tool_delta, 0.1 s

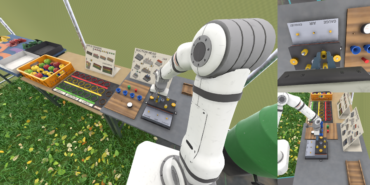R 133 597 434, 0 100 0, -92 0 40, 17. Base. Camera 737, 0 76 64, 100 0 0

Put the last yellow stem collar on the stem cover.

R500500505500500500483 B500500500
